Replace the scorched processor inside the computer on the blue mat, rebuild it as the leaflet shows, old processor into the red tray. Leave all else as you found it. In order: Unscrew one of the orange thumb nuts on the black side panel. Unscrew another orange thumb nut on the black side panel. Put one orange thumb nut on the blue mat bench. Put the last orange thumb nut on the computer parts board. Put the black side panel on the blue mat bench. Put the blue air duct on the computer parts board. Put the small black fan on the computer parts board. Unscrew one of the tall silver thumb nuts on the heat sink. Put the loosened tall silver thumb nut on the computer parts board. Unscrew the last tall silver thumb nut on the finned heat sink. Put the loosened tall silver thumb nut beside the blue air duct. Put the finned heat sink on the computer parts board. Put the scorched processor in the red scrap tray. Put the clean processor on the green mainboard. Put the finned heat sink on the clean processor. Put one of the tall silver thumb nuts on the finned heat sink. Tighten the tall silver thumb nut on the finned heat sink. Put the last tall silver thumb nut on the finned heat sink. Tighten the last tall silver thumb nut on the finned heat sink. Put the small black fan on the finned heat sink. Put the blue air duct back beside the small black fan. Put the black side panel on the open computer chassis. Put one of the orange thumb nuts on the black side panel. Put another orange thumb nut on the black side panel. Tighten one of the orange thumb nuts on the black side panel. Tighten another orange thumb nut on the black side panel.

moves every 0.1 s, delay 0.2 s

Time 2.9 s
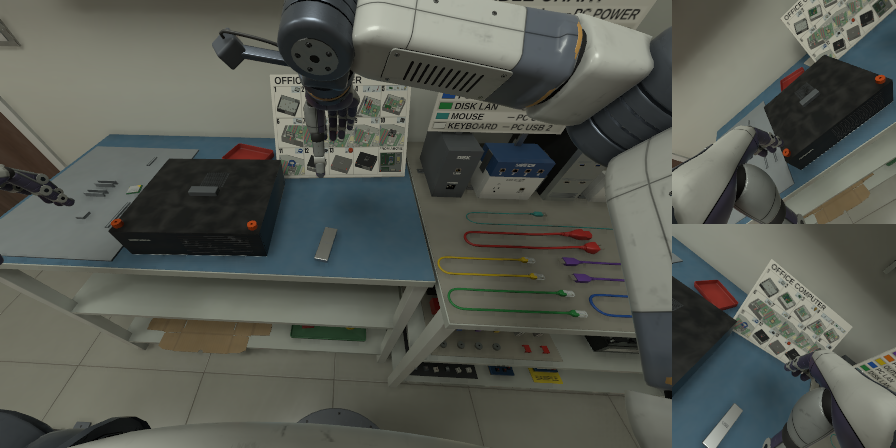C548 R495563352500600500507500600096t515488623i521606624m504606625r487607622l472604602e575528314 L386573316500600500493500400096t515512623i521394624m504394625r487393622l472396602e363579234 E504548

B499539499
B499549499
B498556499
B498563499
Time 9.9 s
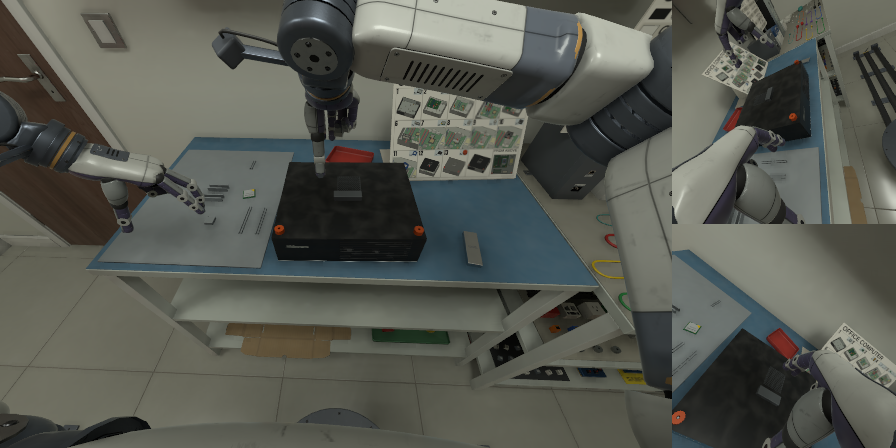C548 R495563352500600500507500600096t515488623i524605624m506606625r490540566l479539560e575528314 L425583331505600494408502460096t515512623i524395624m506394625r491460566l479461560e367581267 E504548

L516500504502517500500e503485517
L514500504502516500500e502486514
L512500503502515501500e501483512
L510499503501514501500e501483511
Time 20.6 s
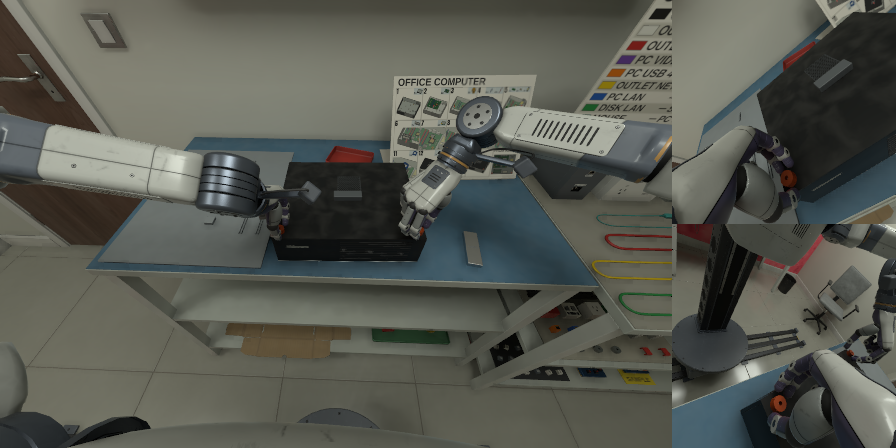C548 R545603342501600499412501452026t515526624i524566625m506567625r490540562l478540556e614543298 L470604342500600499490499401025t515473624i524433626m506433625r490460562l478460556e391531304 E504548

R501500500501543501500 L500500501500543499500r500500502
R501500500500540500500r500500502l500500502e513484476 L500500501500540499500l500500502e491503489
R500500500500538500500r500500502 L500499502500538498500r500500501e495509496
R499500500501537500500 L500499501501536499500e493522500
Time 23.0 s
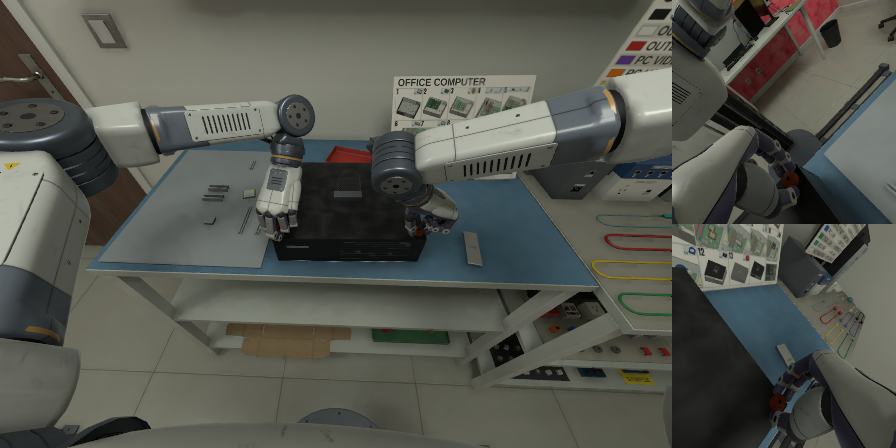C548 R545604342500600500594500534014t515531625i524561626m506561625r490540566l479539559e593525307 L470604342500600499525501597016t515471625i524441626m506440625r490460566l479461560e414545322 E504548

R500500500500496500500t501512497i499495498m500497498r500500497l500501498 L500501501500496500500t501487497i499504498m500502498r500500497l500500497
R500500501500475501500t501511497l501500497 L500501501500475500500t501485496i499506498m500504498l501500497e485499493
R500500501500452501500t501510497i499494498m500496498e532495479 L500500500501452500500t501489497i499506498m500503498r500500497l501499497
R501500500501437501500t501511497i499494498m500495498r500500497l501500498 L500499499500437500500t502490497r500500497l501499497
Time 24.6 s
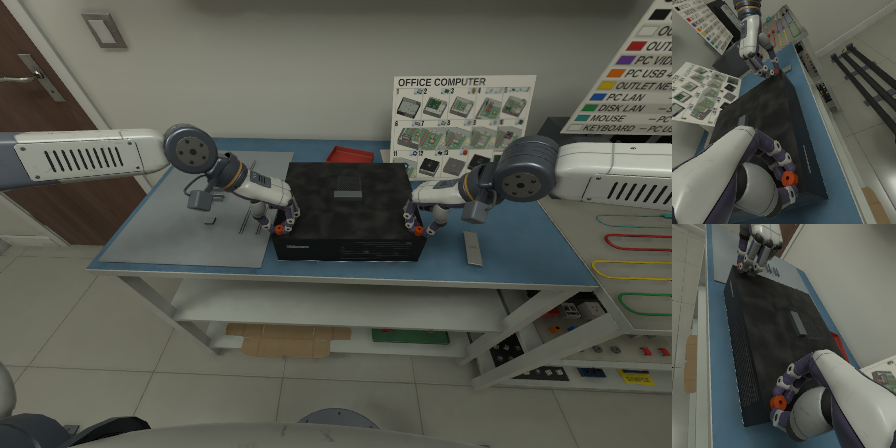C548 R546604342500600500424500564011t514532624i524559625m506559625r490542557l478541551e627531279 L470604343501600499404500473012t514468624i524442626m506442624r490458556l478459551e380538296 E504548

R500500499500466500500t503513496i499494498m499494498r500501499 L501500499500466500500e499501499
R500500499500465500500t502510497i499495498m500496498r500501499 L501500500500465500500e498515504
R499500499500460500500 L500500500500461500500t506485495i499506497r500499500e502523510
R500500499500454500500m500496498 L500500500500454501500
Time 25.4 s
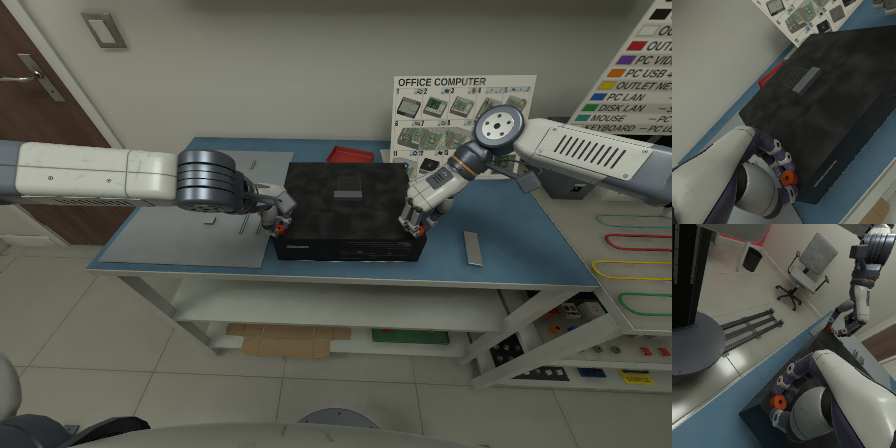C548 R545604342500600500408500461012t515532624i524559625m506559625r490543556l478542550e621550292 L469604343501600499479499402011t514468624i524442625m506442624r490457556l478458551e382538299 E504548

R500499499500434499500 L500499501500434501500e557494538
R500499499500433499500t502515496e455487528 L500499500499434501500e562483530
R500499500500440499500t501510498i499496499m500497499e461476520 L500499500500440502500t503491497i499505498m500502499e555475520
R501499500500464498500t500503500i500499500m500500499 L500498500500463502500t501498500i500501500m500501500
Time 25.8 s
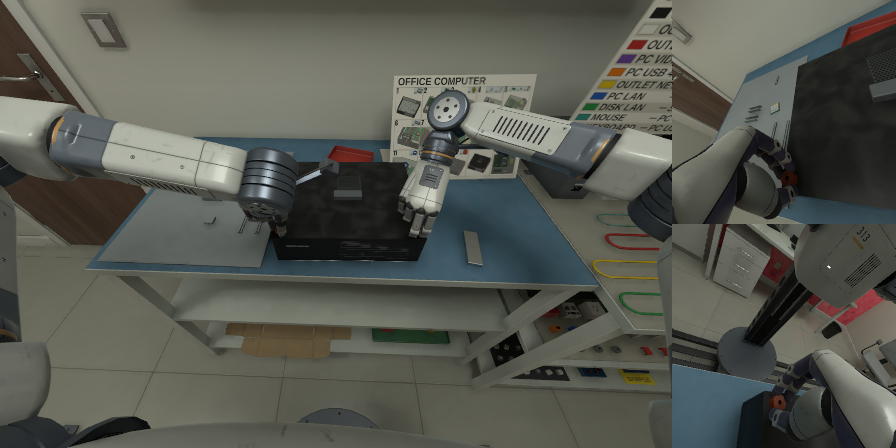C548 R545603342499600500470500405011t515532624i524558625m506558625r490543556l478542550e605550306 L469604343502600500561498421011t515468624i524442625m506442624r490457556l478458551e401535314 E504548

R501498499501493498500t499499500i500501500m500502500e493487502 L500498500500492501500t500502500i500498500m500499500
R501499500500528499500t500497500i500503500m500504500 L500499500500527501500t500504500i500496500m500497500e485495492
R502499500500552499500t500495499i500507499m500508500r500500501l500500501 L501499500500552501500t500505500i500495500m500495500
R502500500500564499500t500495499i499507499r500498504l500498504e540501475 L501499499500564500500e451499473
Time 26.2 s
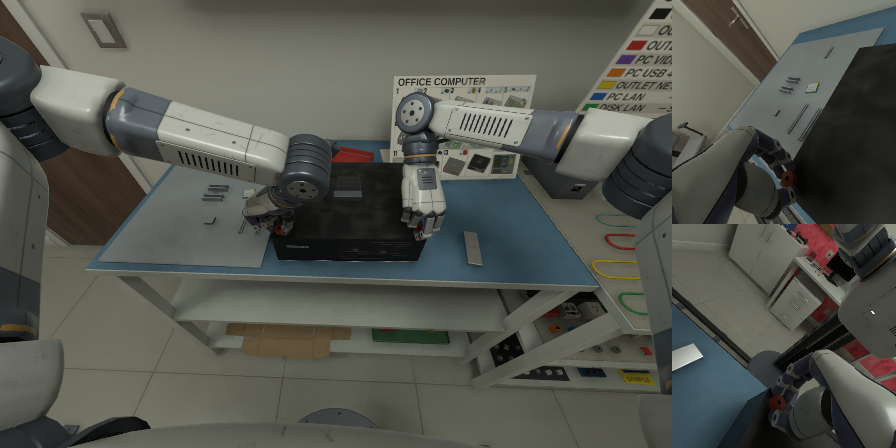C548 R545603342500600500506500400015t515530625i525560626m506559625r490543556l478542550e595544311 L469604343501600500586499448014t514470624i524441625m506441625r490457556l478458551e414529318 E504548

R501500500500566500500t500498499i499505500r500497505l501497504 L500499499500566500500t500501500i500496500m500496500r500501502l500501501
R500500500501565500500r500498506l500499504e544495463 L499500499501565500500r500500504l500502504e442510461
R500500500501563500500t500501500l500500502 L499500500501563500500i500498500m501498500r500501503l501503504
R500499500500556500500l500500502e535491463 L500499500501556499500r500501506l501501505e459509463
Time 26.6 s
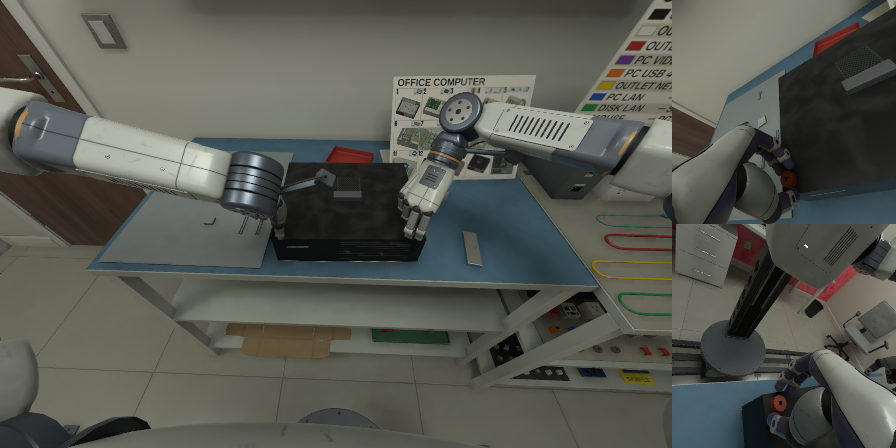C548 R545604342500600500430500428026t515526624i524567625m506567625r490540560l478540554e608544303 L470604343500600499519499402023t514473624i524435625m506435625r490458557l478459551e398529310 E504548

R500499500500549501500r500500502 L500499500501549499500i500499500
R501500501501545501500r500500502l500500502 L500500500500545499500r500500503l500500503e482501479
R501501500501541501500r500500502e516486474 L499501501500541499500r500500502
R500500500501538501500r500500502l501500502 L499499502501537499500r500500502l500500502
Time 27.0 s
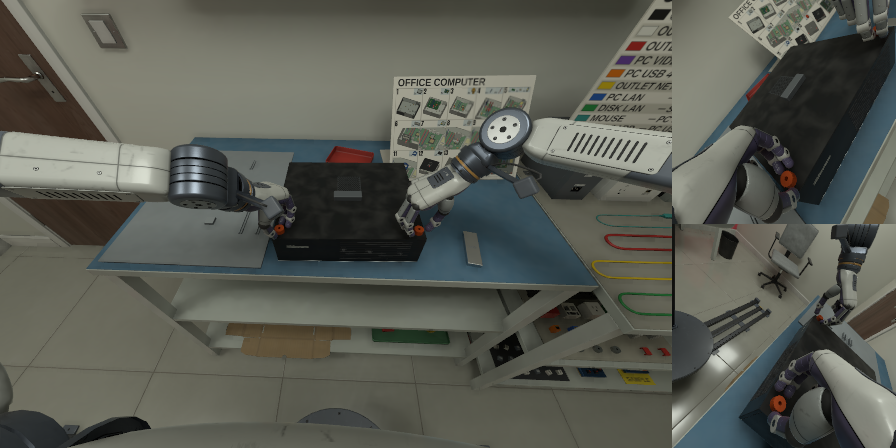C548 R545603342501600499400501494025t515527624i523567625m506567625r490540563l478540556e622541290 L470604343500600500448500415024t514473624i524434625m507434625r490459563l479461557e382532296 E504548

R499499500500536500500 L500499502501536499500e493518499
R499499500500535500500e497469488 L500500501500535499500e494530504
R499500500500533500500l500500501 L500500501500533499500r500501501l501500501e496536507
R500500499500531500500e490469495 L499500500500532500500
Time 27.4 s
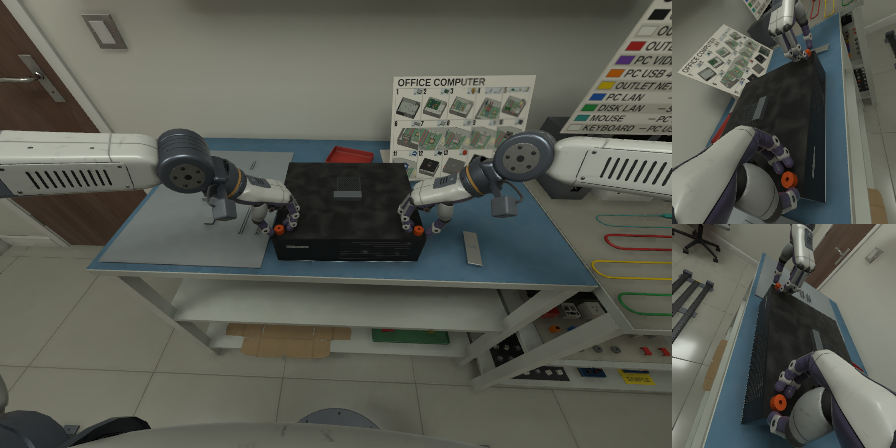C548 R545603342500600499410500544025t515527624i523567625m506567625r490540566l479540559e626535281 L470604343500600500413500451024t514473624i524433625m507434625r490459565l478461559e378535293 E504548

R500500499500531500500e495486498 L499500500500531500500
R500500499500532500500e500505502 L500500500500533500500
R500501500500537500500e504520508 L501500500501537500500
R501500502500541500500e500522514 L501501501501541500500
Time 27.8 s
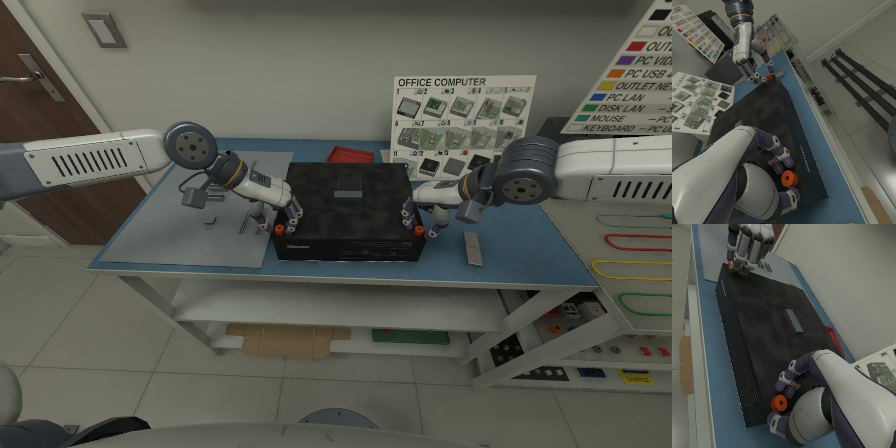C548 R545603342500600500437500578025t515527624i523567625m506567625r490540566l479540559e624524279 L469604343501600500400500492024t514473624i524433625m507434625r490460566l479461560e379545296 E504548

R501500502501546500500 L500501501500545500500
R500500501500552499500 L500501501500552500500
R499500500500559499500e458486541 L500500500500559500500e541505534
R499500501500564499500 L500501500501564501500
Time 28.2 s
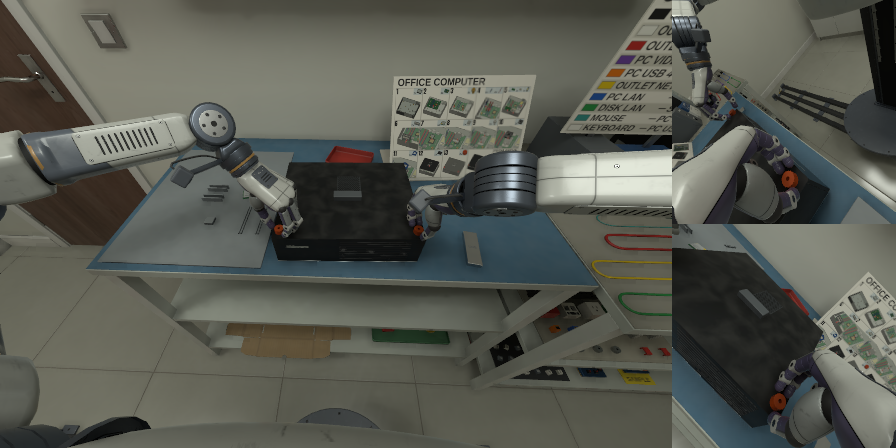C548 R545603342500600500488500599025t515527624i523567625m506567625r490540566l479540559e623530283 L469604343501600500412501547024t514473624i524433625m507434625r490460566l479461560e385548305 E504548

R500500501500567499500e445489543 L500500500501566501500e549498531
R500500500499567499500 L501500500501566501500e546494525
R500499500500563499500t500504500i500495500m500496500 L501500501500562501500t501496500i500504500m500504500e544480519
R499501499499542499500 L500501501500542501500e530480511
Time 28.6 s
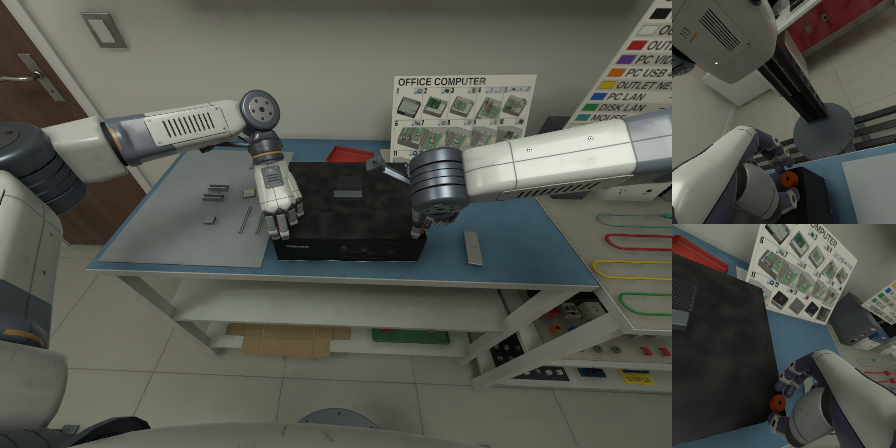C548 R546603342499600500568500574025t515527624i523567625m506567625r490540566l479540559e606526299 L470604342502600500478500598024t514473624i524433625m507434625r490460566l479461560e402550317 E504548

R500502499499518499500i500495500m500496500 L499501501t500496500
R500502499t500503500i500495500m500496500 L499502499501504501500t500497500i500504500m500504500
Rt500498500i500495500m500496500 Lt500497500i500504500
Ri500495500m500496500 Lt500501500i500504500m500504500
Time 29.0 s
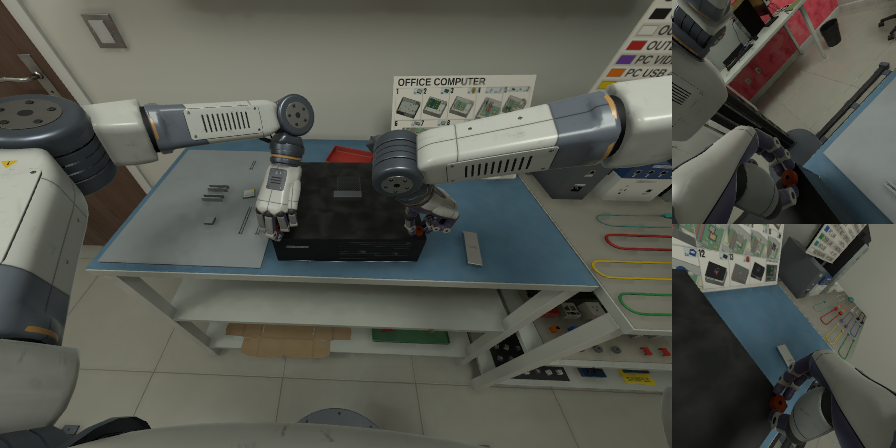C548 R545604342500600500594500534018t515530624i524562625m506563625r490540566l479540559e594527307 L469604343501600499525500597017t515469624i524437625m507438625r490460566l479461560e414544322 E504548

Ri500500499m500496500 L500500501m500504500
Rt500505500i499497499m500499500 Lt501495499m500501500r500500499l500500499
Rt500511498i499495498m500498498r500500498l500500498 Lt501489497i498504498m499503498r500500497l500500497
Rt501515496i499492498m500496497r500500497l501500497 Lt501486496i498506498m499504497
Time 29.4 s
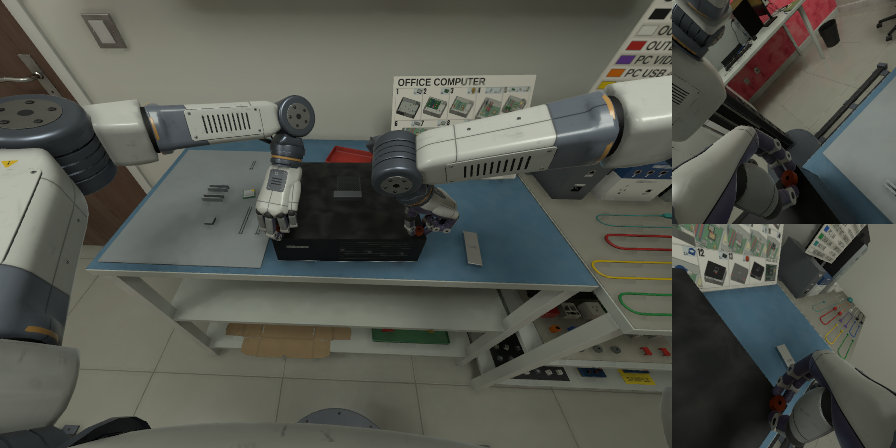C548 R545604342500600500594500534016t515528624i524560625m506559625r490540566l479540559e593527307 L469604343501600500526500597014t515470624i525440626m507441625r490460566l479461560e414544322 E504548

Rm500495497 L500500500500499500500m499505497r500500497
R500500500500485501500t502513496i499491497m500494498r500500497l501501498 L500500500500484500500t502487497i499508498m500506498r500500497l501499498
R500500500500460501500t502508498i499493498m500496499r500500497l500500498e525496484 L500500500500460500500l501499498e479501490
R500500500500441501500l500500498 L500500500500441500500r500500497l501499498
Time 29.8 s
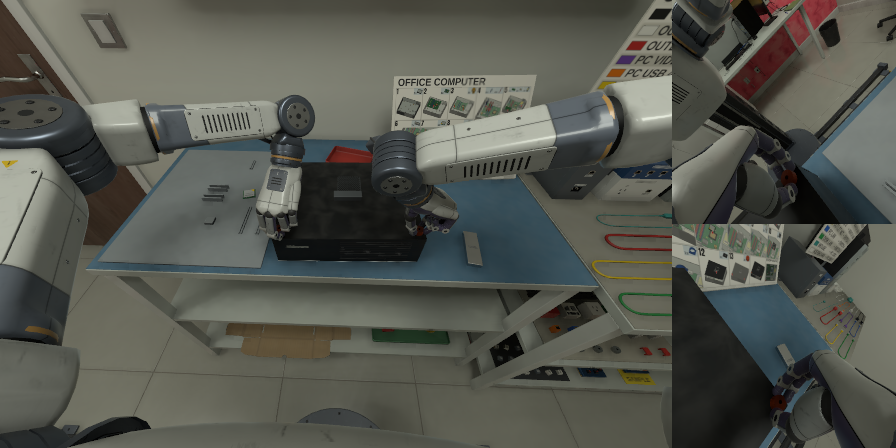C548 R545604342500600500594500535012t515532624i524559626m506559624r490540563l479540557e594527307 L470604343501600500524500597012t514467624i524440625m506441624r490460563l479461557e414544322 E504548

R499500500500434500500r500500497l500500498e549501465 L499500499500434500500t502488496r500500497l500500498e455500476
R499500500501435500500t500510498i498493498l500501498 L499500499499435500500
R499500499501436500500t500511496i498492497m500496498r500501497l500501498e549511457 L499500500499436500500t502487496m500505498r500499497l500500498e453497466
R499500499500441501500t500513496i498492497l500501498 L500500500500440499500
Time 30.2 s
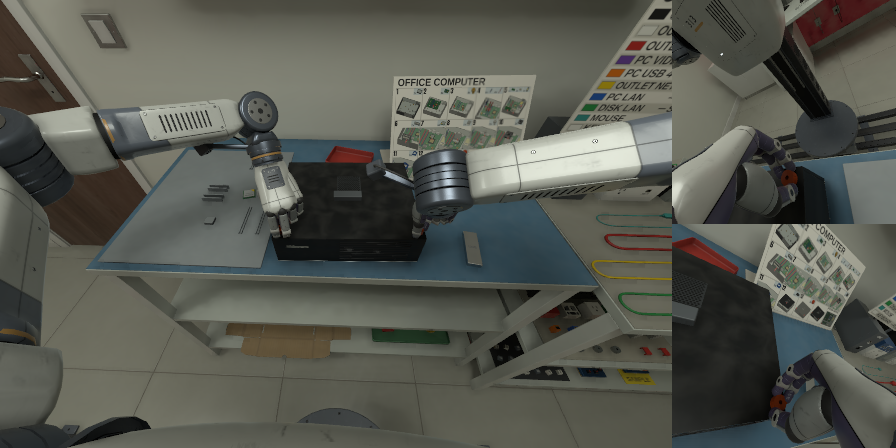C548 R545604342500600499543501590011t516532624i525559626m506558624r490540560l479540554e607527298 L469604343499600500450499587011t514467624i524441625m506442625r490460559l479460554e402545317 E504548

R499500499500448501500l500501498e528505467 L500500499501448499500e465493468
R499500499500454501500i498491497m499494498r499501499 L499500499501454499500r500499499l500499499
R499500499500458501500 L500500499500458499500
R499500499500461501500 L500500499500461499500e485487479
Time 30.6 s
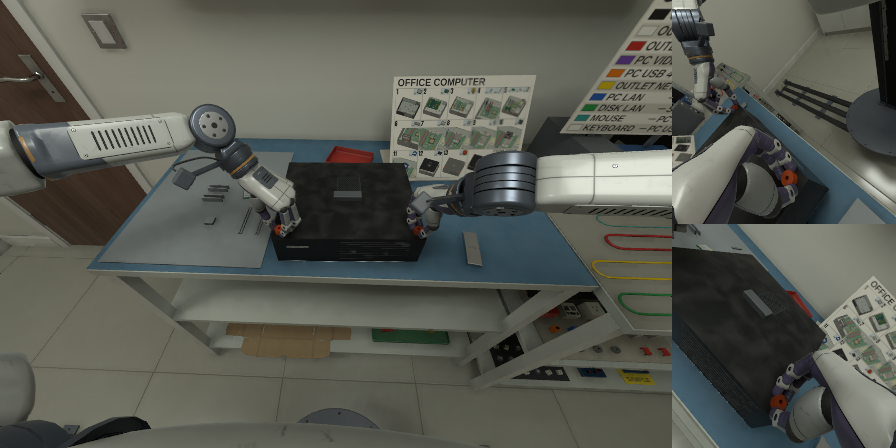C548 R545604342500600500468501595011t515533624i524559625m506559624r490541557l478542552e623531283 L469604343499600500404499528011t514467624i524441625m506442625r490459557l479460552e386544304 E504548

R499499500500464501500t502512497r500501499e507514496 L500500499500464500500r499499499l500499499e491479482
R499499500500465500500e507528502 L500500499501465500500
R499500499500465500500e507537505 L500500499500465500500
R499500499500465500500e503538509 L500500498500466500500e501481493
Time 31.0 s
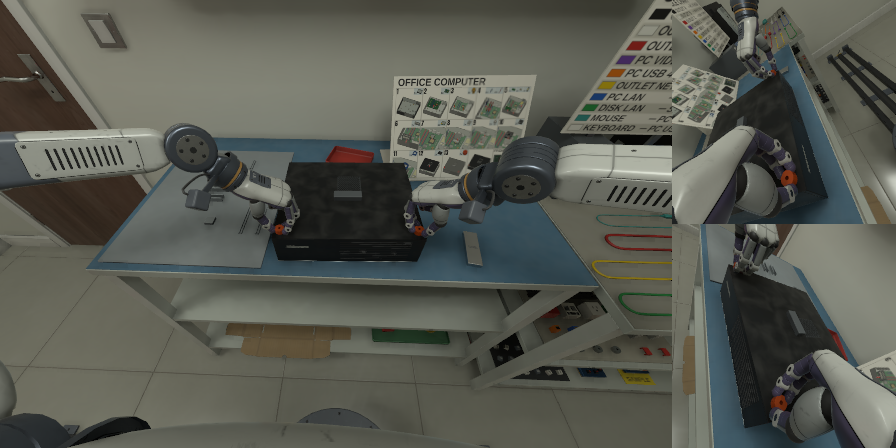C548 R545604342500600500426500567010t515532624i524558625m505558625r490542556l478542551e627533279 L469604343500600499403500475011t514467624i524441625m506442625r490458556l478458551e380538296 E504548

R499500499500465500500m501496498r500501499e498535512 L500500498500466501500e500495498
R500500499500465500500e494532515 L500500498500466501500e499510503
R500500499500461500500 L500500499500462501500e500521509
R500500498500455500500 L500500499501456500500e508517516
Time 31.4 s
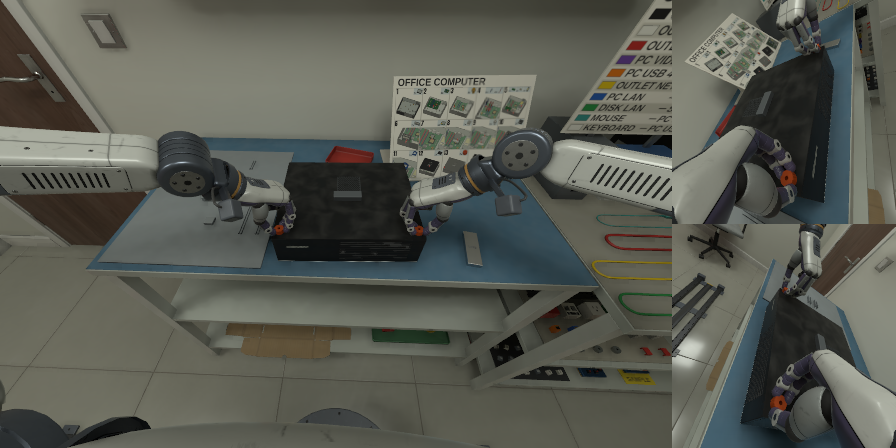C548 R545604342500600500403500526010t516532624i524558625m506557625r490543556l478542551e628547282 L469604342500600499425499434011t513467624i524441625m506441625r490458556l478458551e379532292 E504548

R500500498500451500500 L501500499501450501500t505487496r500499500
R500500499500445500500 L501500499501445501500
R500500499500440500500 L501500499500440501500
R500500499500436499500t500513495m500496498e456496539 L501500500500436501500e557489543
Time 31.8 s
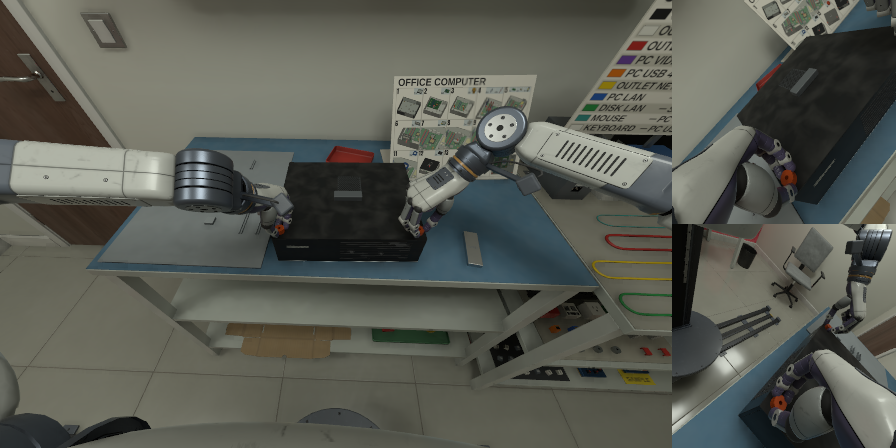C548 R545604342500600500406500466011t516532624i524557625m506558625r490543556l478542551e622554291 L469604342500600499476499403011t514467624i524441625m506441625r490458556l478458551e382537298 E504548

R500500499500435499500e455490535 L501500500500434501500
R500500499500434499500e456480530 L501500500500434502500e561490533
R500499499500438499500t500511497i499495498m500498499e459468522 L501500500500438502500t502490497i499505498m500504498e557479522
R500498500500458499500t500504499i500499499m500499500e472467512 L501498500500458502500t501497499i499502499m500501499e541478510
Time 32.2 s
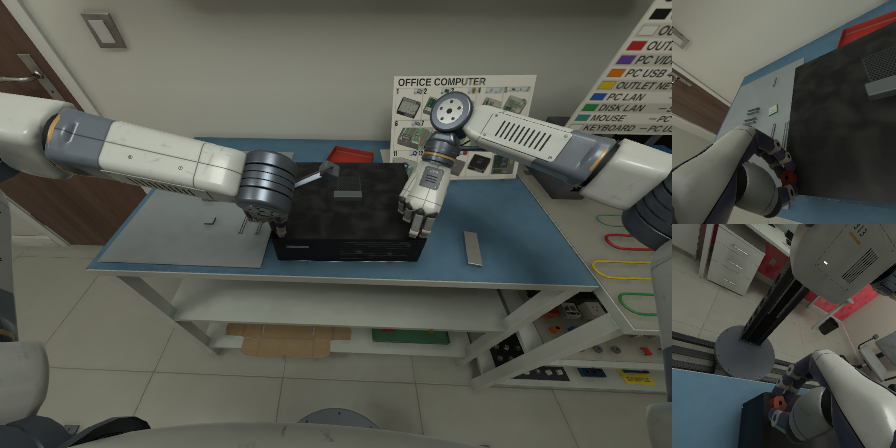C548 R545604342499600500465500406011t516531624i524557625m506557624r490543556l478542551e606554306 L469604342502600500558499418011t515467624i524440625m506441625r490457556l478458551e401533313 E504548

R500498500500485499500t500499500i500501500m500502500e486475504 L501497500500485501500t500501500i500499500m500499500
R501498500501521499500t499497500i500503500m500504500e507486494 L500498500499521500500t501503500i500497500m500497500
R500498500501548498500t499495500i500505500m500506500 L500499500499548500500t501505500i500495500m500496500
R501499500500563499500t498495500i500508500m500508501r500498504l501498502 L500499500500563500500t501506500i500494500m500494500r500502503l501502502e453498475
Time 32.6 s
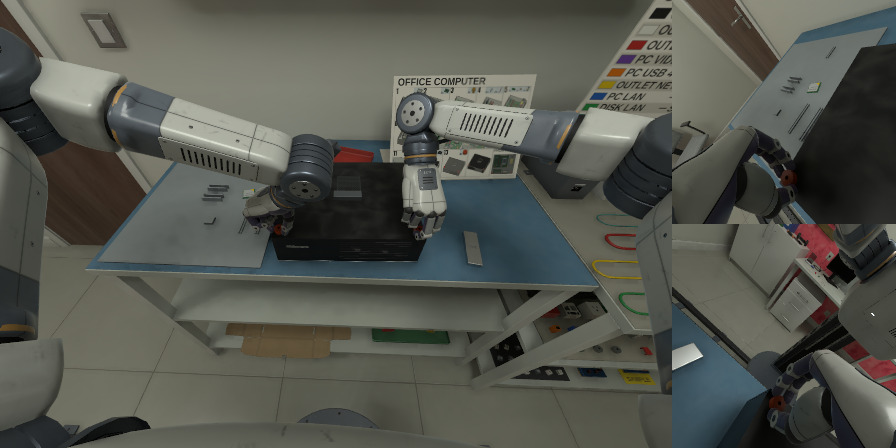C548 R545603342499600499508499400014t517530624i525559625m506558624r490543556l478542551e595544311 L469604343501600500587500451014t514468624i524439626m506439625r490457556l478458551e416527318 E504548

R501500500500567500500t499497500i499507500r500499504l500498505 L500499499501566500500t500504500m500494500r500502506l500501503
R502500501500566500500t499501500i499504500r500498507l500499504 L500499499501566500500t500501500m500497500r500500505l500501504e441509462
R501500500500564500500r500499505l500499503 L499500499501564500500r500500503l500501503
R500500500500558500500r500500504l500500502e536493462 L499500500501558500500i499500500r500500502l501502504e455511463
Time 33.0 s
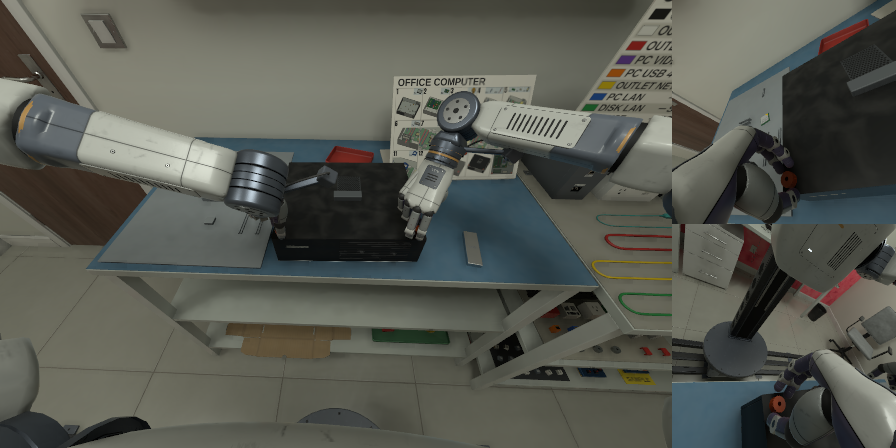C548 R545603342500600500433500426026t516525624i524567625m506566625r490541559l478540554e607543304 L470604343500600499524499403026t515474624i524433625m506433625r490459560l478459553e400527310 E504548

R500500500501551500500r500500502 L499500500500550499500r500500502e469505470
R501500500501546500500r500500502l500500502 L500500500500546499500r500500502l501501504
R501500500501542501500r500500502 L500500501500542499500r500500502l500500502
R500500500501538501500r500500502l501500502e511484478 L500500502500538499500
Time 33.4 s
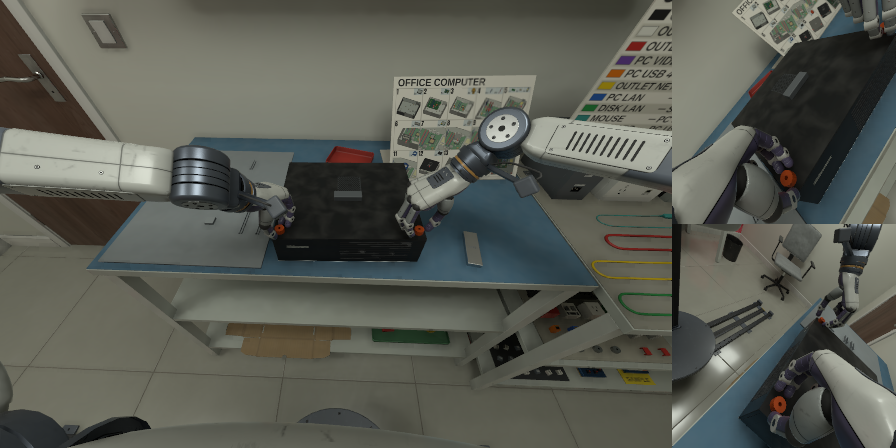C548 R545603342501600499400501492025t515527624i524567625m506566625r490541564l478540557e621541290 L470604342499600499451499413025t515473624i523433625m506433625r490459563l479461557e383531297 E504548

R500500500501536500500 L499499502500535499500r500500501e493518498
R500500500500535500500 L499500501500535499500r500501501e492531502
R500499500500534500500 L499500500500534499500e495537506
R499499500500532500500l500499501e493474495 L500500500500533500500r500501501e500533510
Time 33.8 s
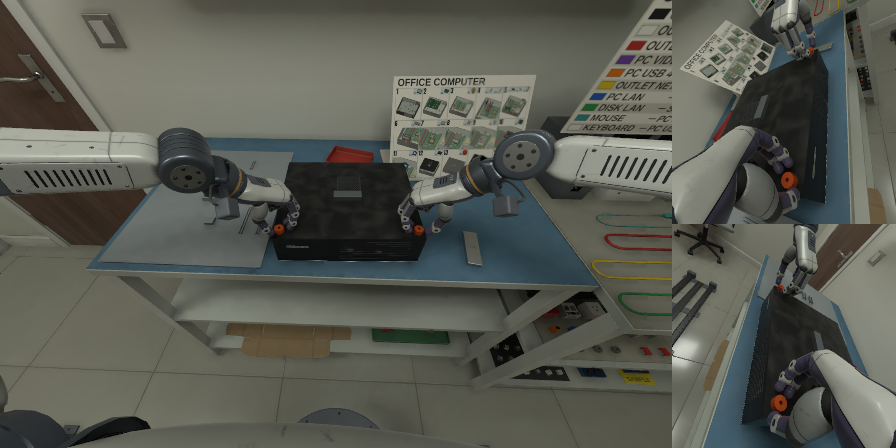C548 R545603342500600500410500543025t515527624i524567625m506566625r490541566l479540559e626535281 L469603343500600500414500448025t515473624i523433625m506433625r490459565l478461559e379534293 E504548

R500500500500532500500e496487498 L500500500500532500500e504531512
R500501499500532500500e501505502 L500501500500532500500e508527515
R500501500500537500500e502519508 L500501501500537500500
R500500501500542500500e501528515 L501500501500542500500
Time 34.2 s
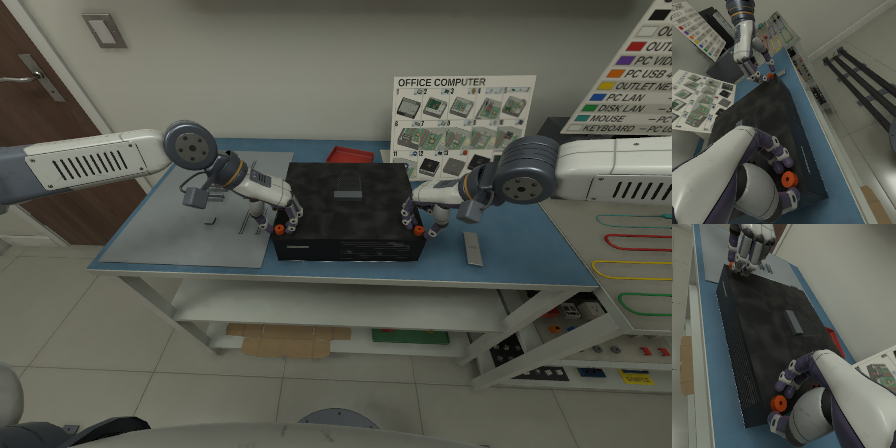C548 R545603342500600500436500577025t515527624i524567625m506566625r490541566l479539560e624526279 L470603343500600500400500490025t515473624i523433625m506433625r490460566l478461559e378547296 E504548

R500500502500547500500e493527524 L501500501500546500500
R500500501500553500500 L500501500500553500500
R499500501500560500500 L500501500500560500500
R499500501500564499500e452487546 L500501501500563500500e546497535
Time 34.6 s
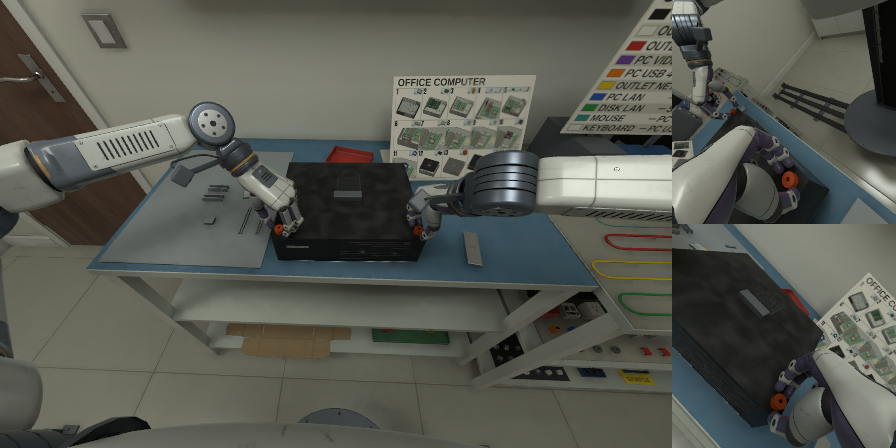C548 R545603342500600499489501599025t515527624i524567625m506566625r490541566l479539560e624534284 L469603343500600500411500546025t515473624i523433625m506433625r490460566l478461559e385553305 E504548

R500500501500566499500e445485544 L500501501500565500500
R500500500499566498500 L500500501501566501500e548485526
R500500499499566499500e448488530 L501500500501567501500e546470520
R500501499498566499500e447475520 L501499500501566501500e544451512
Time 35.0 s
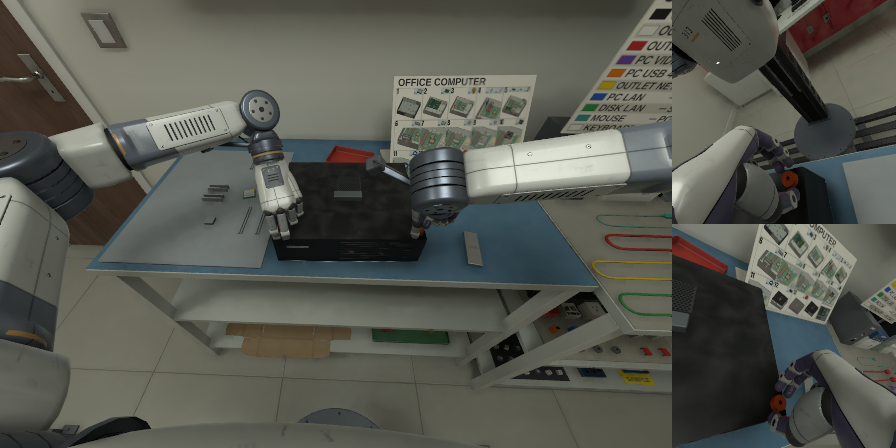C548 R545603342499600501568500573025t515527624i524567625m506566625r490541566l479539560e608532300 L470604343501600499477501597025t515473624i523433625m506433625r490460566l478461559e402553317 E504548

R500499499499562499500t500504500i500496500m500496500e453473512 L499499500501562501500t500496500i500505500m500504500e536457506
R499499499500542499500 L498500500501541501500
R499501500500519500500t500504500i500496500m500495500 L498502500500518501500t500496500i500505500m500504500
R500502501499504500500t500504500i500496500m500495500 L499502501500503501500t500496500i500506500m500504500
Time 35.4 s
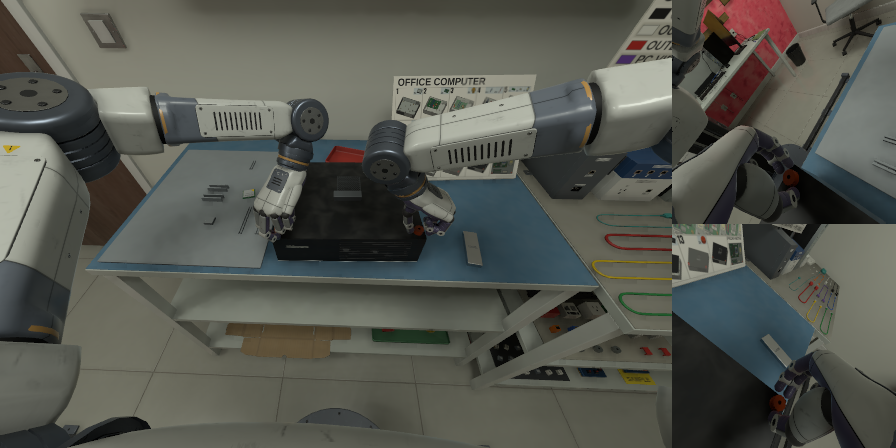C548 R545603342500600500600500497021t515529624i524565625m506565625r490541566l479539560e589525309 L470603343501600500559500581021t515471624i523435626m506435625r490460566l478461559e418539323 E504548

Ri500496500m500495500 Lt500501500i500505500m500504500
Rt500499500i500496500m500495500 Li500505500m500504500
Rt500502500i500499500m500499500 Li500501499m500505500
Rt500508498i499497499m500498498r500500498l500501499 Lt501494499i499504498m500501499
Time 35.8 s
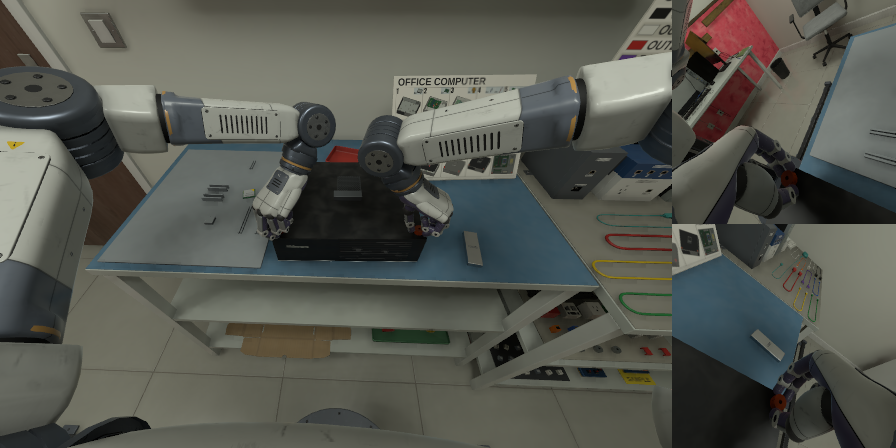C548 R545603342500600500599500489014t515531624i524561626m506560626r490541566l479539560e586524310 L469604343500600499564501576015t515470624i524440626m506439625r490460566l478461559e420538323 E504548

R500500500500486500500t501514496i499495498m500496497r500500497l501500497 L501501501500487500500t501488497i499506498m500503498r500500497l501499498
R500500500500463500500t501514496i499494498m500494497e513490491 L501500500501463499500e487502496
R501500500500443500500t501514496i499492498m500493498r500500497l501501497 L500500499501443499500t501491498r500500497l501499497
R501500499500435500500t501512496i499493498m500494498r500500497l501500497e535490477 L500499499500435499500i498507497m499504498r500500497e466503487
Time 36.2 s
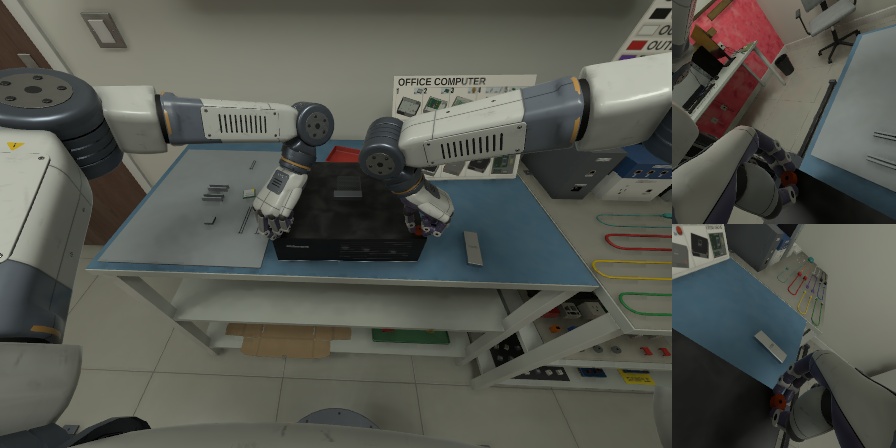C548 R545603342500600500600500501012t515533624i524561625m506559625r490541564l479539558e586524309 L469604343500600500556501583012t514468624i524441626m506441625r490460564l479461558e420538323 E504548

R500500500500434500500t501514496 L500500500499434499500i499506498l500500498
R500500500500434500500r500500497l500500498e550500466 L501500500499434500500t502489497i499506498r500500497l500500498e455500477
R500500500500435501500l500500498 L501500500500434500500t502491497i499506498m500502499r500500497l500500498
R500500499500436501500r500500497l500500498e552512458 L501499500500436499500t502490497l500499498e454494467
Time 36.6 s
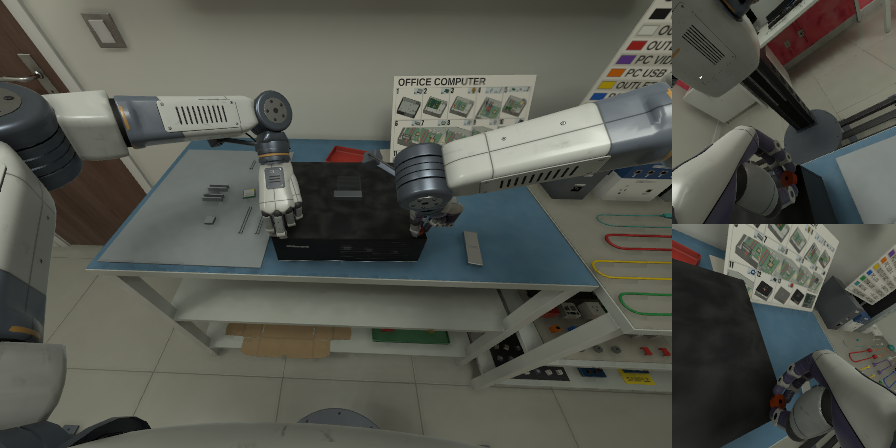C548 R545603342500600499564500577011t516533624i524560625m507559625r490540561l480539555e599521301 L469604343500600500472500596012t514468624i524442625m506442624r490460561l479460555e408540319 E504548

R500500499500441500500 L500499499500441499500t502491498r500499497l500499498
R499500499501449500500m499493497r499501498l500501498e530508468 L500499499500450499500m500501500l500499498e468491470
R499500499500455501500e518501476 L501500500500456499500t503490497l500499498
R500500499499460501500 L501499500500461499500t503488496i498506498m500502499r500499499
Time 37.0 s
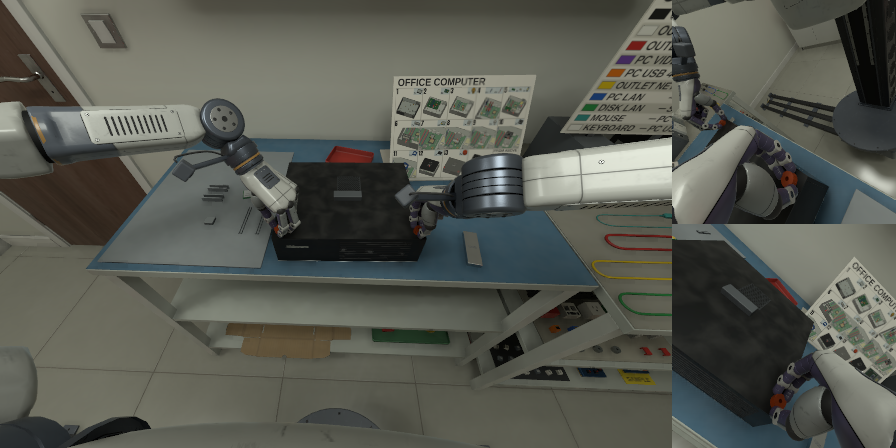C548 R545604342501600500486501599011t516534624i524561626m507559625r491540558l479539553e618524286 L469604343499600500410499544012t514469624i524442625m506442624r490459558l478459553e391538307 E504548

R500500500499463501500t500512496i499492497r500501499l500501499 L500499500500463499500t503486496i498507498m500503499
R499500500500466501500e510516495 L500500499500465499500r500498499e492480483
R499500500501466501500e513531499 L501500499500466500500t503486496
R500500499500467501500i498494498r500502499l500501500e513540502 L501499500500468501500
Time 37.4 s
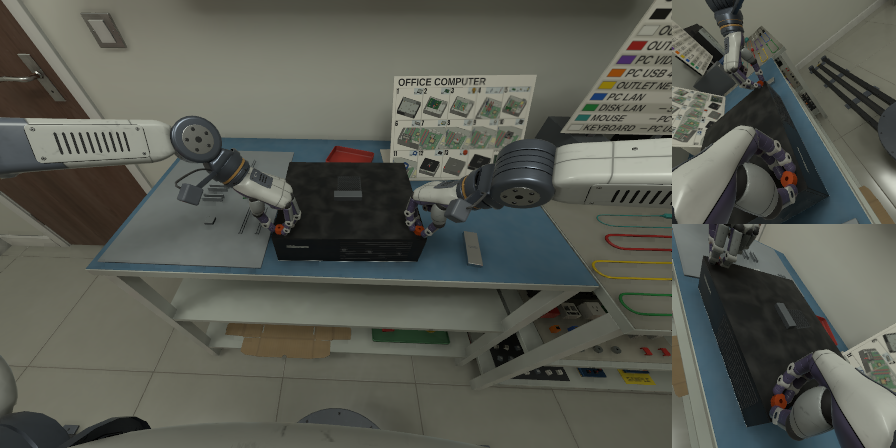C548 R546604342501600499438501578010t516534624i524560625m506559625r490541557l478541551e624525279 L470604343501600500400501492011t514468624i524442625m506442624r490458557l478458551e383534298 E504548

R500499499500469500500e508539506 L501500500500470501500t504486496e511465492
R500499499500471500500e503534508 L501500500501472501500e513469495
R500500499500472500500 L500500499501473501500e510482498
R500500499500472500500 L501500499500473501500e503495501
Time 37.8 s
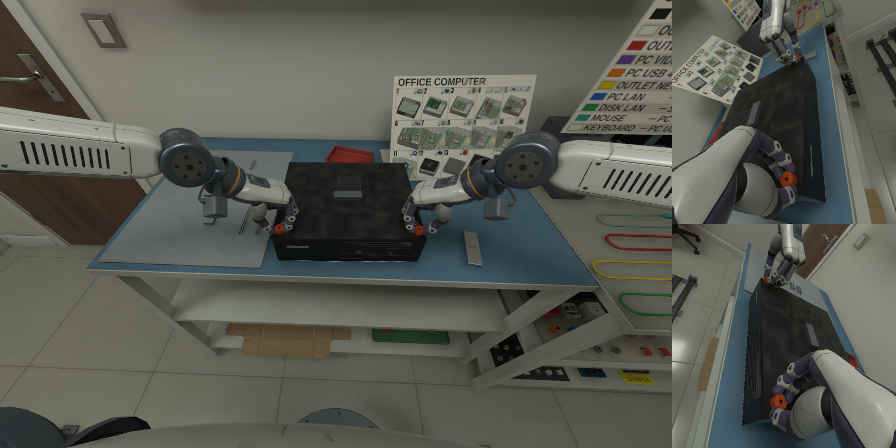C548 R545603342500600500411500545011t515533624i524560625m506558625r490543556l478542551e628538279 L470604342501600499413500451011t513468624i524443625m506442624r490457556l478458551e384522293 E504548

R499500499500471500500 L501500499500471501500e496512505
R500500499500464500500 L501500500500465501500e494527511
R500500499500457500500 L501500500501457501500e500529519
R500500500500451500500 L501500500501450500500t506487496i499508497m500505498
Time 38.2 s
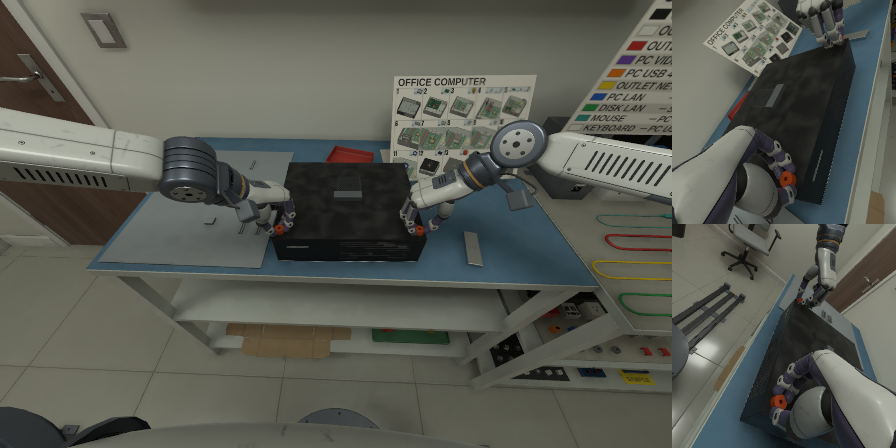C548 R546604342500600500400500508011t515533624i523560625m505558625r490543556l478542551e626545284 L470604342500600499438500422011t512467624i523442625m506441625r490457556l478458551e385520293 E504548

R500500500499445500500 L501500501501444501500
R500500499500439499500e459504540 L501500501500439501500e553486539
R500500499500434499500 L501500501500435501500
R500499499500433499500e454497534 L501499500500434501500e562490534
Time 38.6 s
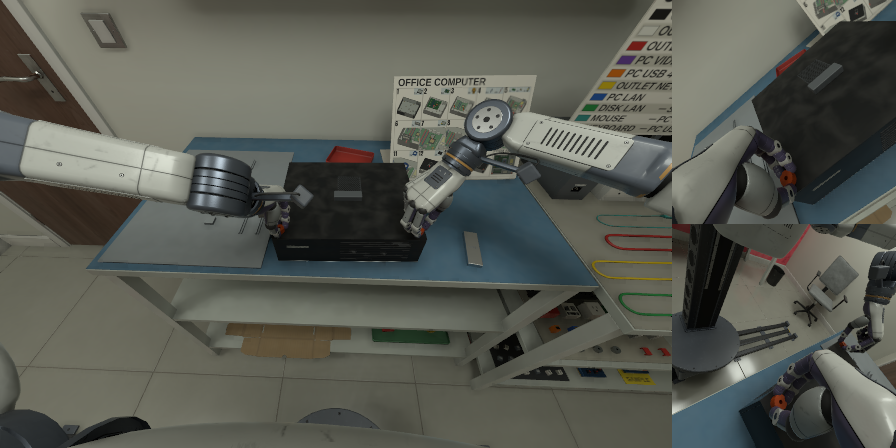C548 R546604342500600500418500443011t515533624i523559625m506558625r490543556l478542551e617549296 L470604343501600500502500400010t513467624i524442625m506441625r490457556l478458551e390527302 E504548

R499500499500433499500e455491529 L501499500500433502500
R500499500500443499500t500509498i500497499m500497499e462479520 L501499500499443502500t503492498i498505498m500502499
R500498500500466499500t499502500i500499500m500501500 L501498500500466502500t500499500i500501500m500501500
R500498499500497498500t499498500i500502500m500503500e495490501 L501498500500497501500t500502500i500499500m500498500
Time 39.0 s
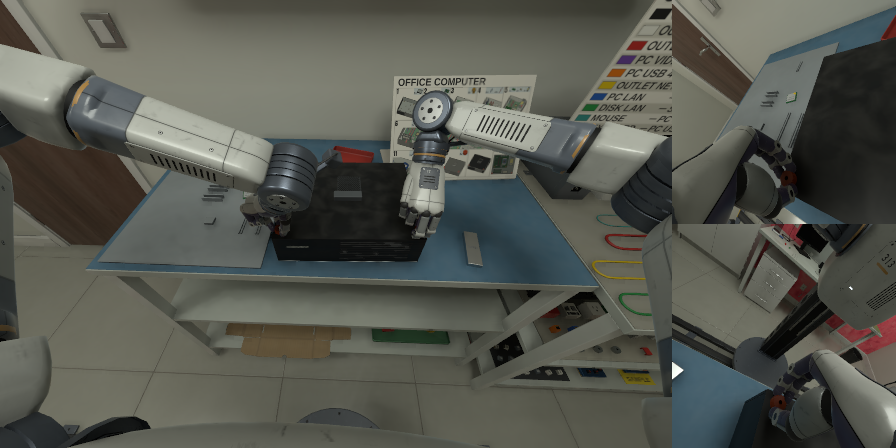C548 R545604342499600500493500400010t516533624i523559625m506557625r490543556l478542551e600549309 L469604342502600500579499438011t514467624i524442625m506441624r490457556l478458551e411523314 E504548

R501499499500530499500t499496500i499504500m500504500e515496491 L501499500500530501500t500504500i500497500m500496500
R501499499500554499500t499495499i499506500m500508500r500499501l500499501 L500499500500554500500t500506500i500492500m500494500r500501501l500501501
R501500500500565499500t499495499i500506500r500500503e541501474 L500499499500565500500t501504500i499492499m500494500r500503503l500500503e448501473
R500500500500566500500t499497499i500503500r500499505l501498505 L500499499501565500500r500502506l501502505
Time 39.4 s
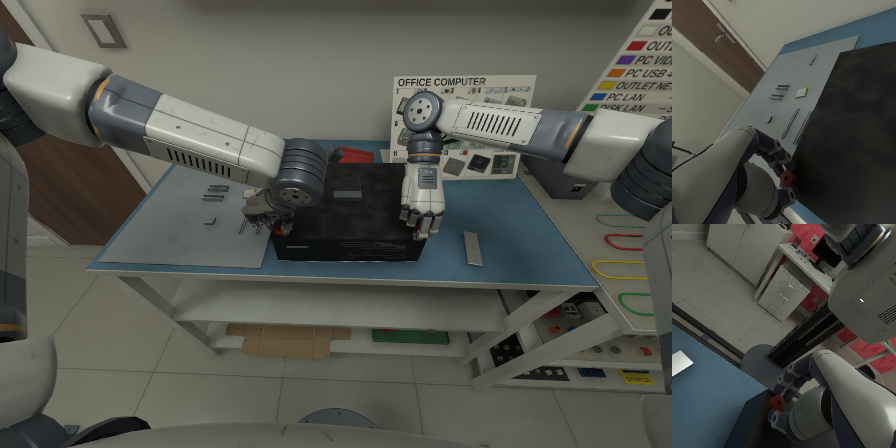C548 R545603342500600500486500401017t516529625i523562625m506561625r490543556l478542551e597544310 L470604343501600500574499433016t514470624i524440626m506438625r490457556l478458551e415523316 E504548

R501500500501566500500t500499500m501502500r500497505l501499503e545496462 L500499500501565500500i499498500m500498500r500501504l500501503e442512463
R501499500501562500500r500498506l501499506 L499500500501562500500r500500503l501502505
R501499500500555500500r500500503 L499499500501555500500r500500502e459512466
R500500500500547501500t500501500r500501503l500499504 L499500500501547500500i500501500e474504474
